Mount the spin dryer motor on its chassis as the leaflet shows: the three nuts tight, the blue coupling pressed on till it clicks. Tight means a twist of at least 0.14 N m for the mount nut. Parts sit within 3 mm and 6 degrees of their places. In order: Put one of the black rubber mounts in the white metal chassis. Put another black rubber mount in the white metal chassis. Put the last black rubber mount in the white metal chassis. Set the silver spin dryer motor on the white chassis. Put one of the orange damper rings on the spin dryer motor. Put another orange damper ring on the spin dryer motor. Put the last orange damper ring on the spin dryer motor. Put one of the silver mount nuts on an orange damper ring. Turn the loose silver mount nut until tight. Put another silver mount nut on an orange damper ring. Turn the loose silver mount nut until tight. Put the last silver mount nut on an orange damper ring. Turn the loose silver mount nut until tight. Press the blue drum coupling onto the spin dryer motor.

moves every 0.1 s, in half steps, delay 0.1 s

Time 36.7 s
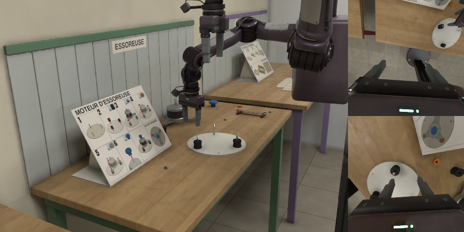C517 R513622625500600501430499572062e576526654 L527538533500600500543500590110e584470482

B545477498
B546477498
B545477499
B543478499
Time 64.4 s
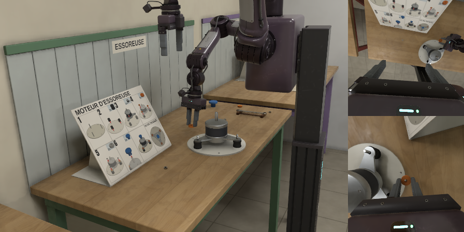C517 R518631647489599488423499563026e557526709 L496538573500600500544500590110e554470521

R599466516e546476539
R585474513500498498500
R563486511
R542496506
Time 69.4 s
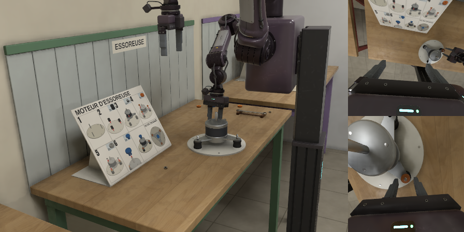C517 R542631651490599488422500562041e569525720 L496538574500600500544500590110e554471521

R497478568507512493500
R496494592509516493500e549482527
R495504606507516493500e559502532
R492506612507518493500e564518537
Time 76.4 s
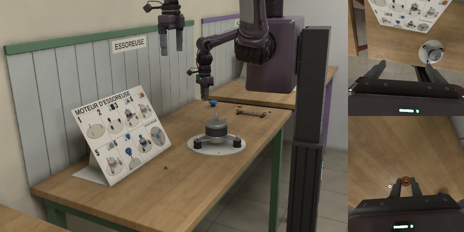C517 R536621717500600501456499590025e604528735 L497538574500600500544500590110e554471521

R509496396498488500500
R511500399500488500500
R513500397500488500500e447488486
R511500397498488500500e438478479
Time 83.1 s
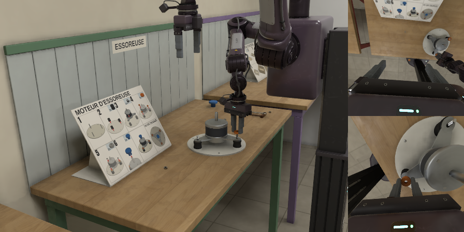C517 R562631614500600500434500575025e573527678 L510538559500600500551500586110e563471502

R504522500
R504518500
R502514500e495502491
R502510500e497502494
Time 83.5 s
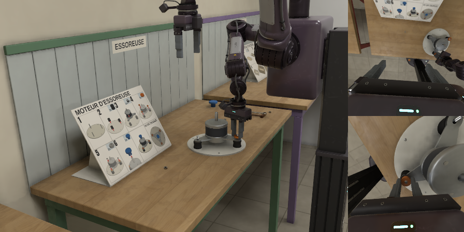C517 R562635614500600499434501575025e572530678 L510538559500600500551500586110e563471502

R502508500
hold
hold
hold
R502500502502500500516
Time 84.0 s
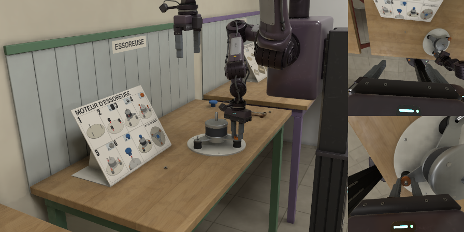C517 R562636614500600500434500575025e572531677 L510538559500600500551500586110e563471502

hold
hold
hold
R504500500
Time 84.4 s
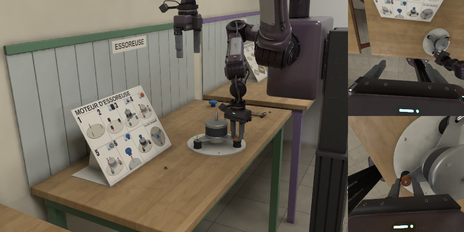C517 R562637614500600500434500575038e572530677 L510538559500600500551500586110e563471502

hold
hold
R502492500
R502482500
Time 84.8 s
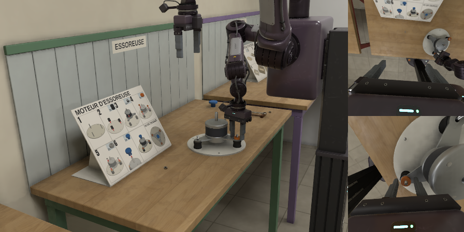C517 R562637614500600500434500575041e572531676 L510538559500600500551500586110e563471502

R504468504
R507460511500500500511
R515462526
R525470547
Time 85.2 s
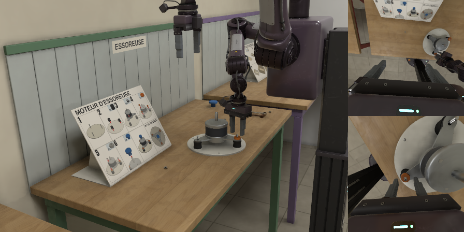C517 R563631615500600500434500575041e573527678 L510538559500600500551500586110e563471502

R535482570e554476560
R543496587e573480574
R548504598e590488578
R550506602e606492578
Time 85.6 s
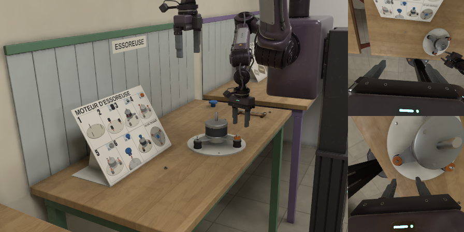C517 R570627629500600500434500575052e585522691 L510538559500600500551500586110e563471502

R550504602500500500500e625508575
R546504599e640528567
R540508603e647536552
R531508606e640526531
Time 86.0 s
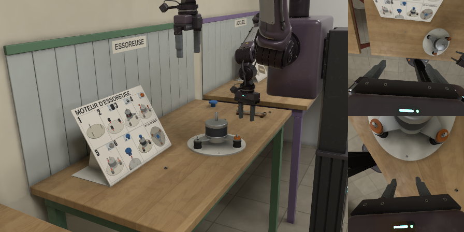C517 R580628651500600500434500575052e613524708 L511538559500600500551500586110e563471502

R523506609e623518513
R515506608e604526501
R510506612
R509504609
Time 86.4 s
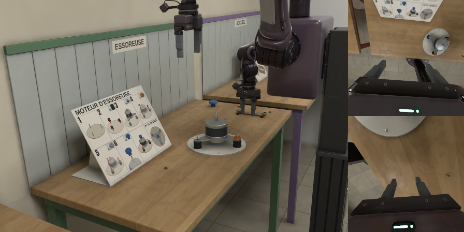C517 R585630676500600500434500575052e642530711 L511538559500600500551500586110e563471502

R509504609
R509506609
R509506609
R509506609e506496499
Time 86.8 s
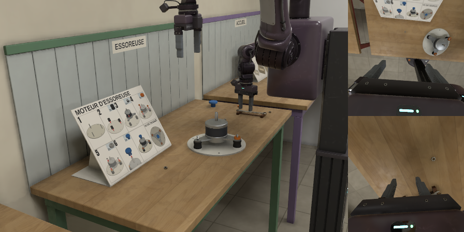C517 R587631700500600499434500575052e654533709 L511538559500600500551500586110e563471502

R509504609e496490502
R509504608
R509504608
R507504609
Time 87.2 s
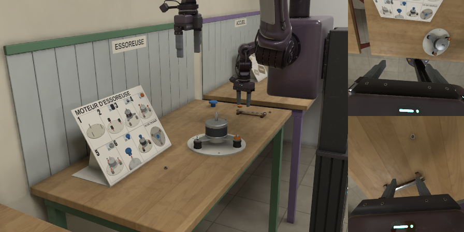C517 R589633725500600499434501575052e654532709 L511538560500600500551500586110e563471502

R509504609
R509504606
R509506602
R508508595e431520505
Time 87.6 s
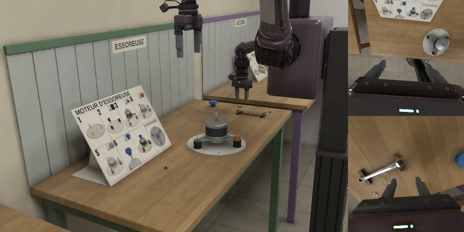C517 R591634750500600499434501575052e645532711 L511538560500600500551500586110e563471502

R504510575e435528503
R505512551e446524500
R503510526e464516498
R503506508e482512498
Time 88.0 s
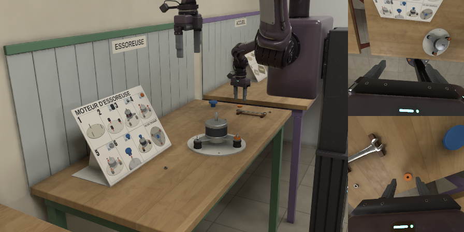C517 R592637767500600499434501575052e632536712 L511538560500600500551500586110e563471502

R502502500
hold
hold
hold
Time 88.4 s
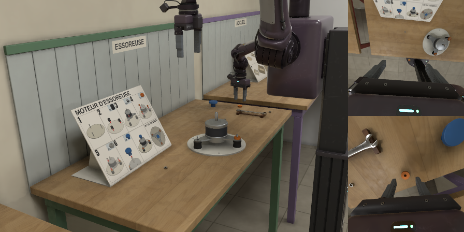C517 R592638769500600500434500575052e630538712 L511538559500600500551500586110e563471502

R500498496
hold
R501496492
hold
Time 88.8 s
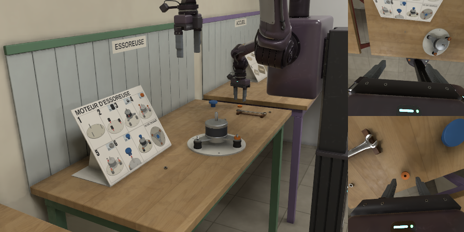C517 R592638769500600500434500575052e630538712 L511538560500600500551500586110e563471502

hold
hold
R500504496
R500512496
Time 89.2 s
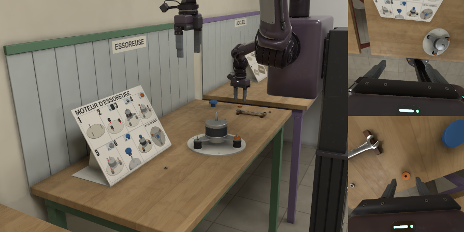C517 R592638768500600500434500575052e631538712 L511538560500600500551500586110e563471502

R501520494
R501526494
R502528496
R502526496
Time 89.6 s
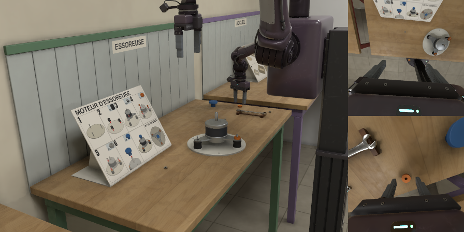C517 R592643768500600500434500575052e630540711 L511538560500600500551500586110e563471502

R500518496
R500508496
hold
hold
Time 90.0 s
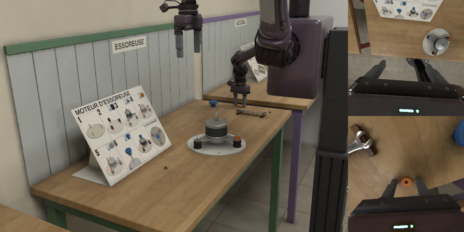C517 R592648768500600500434500575052e628543711 L511538560500600500551500586110e563471502

hold
hold
R500498496500500500470
hold
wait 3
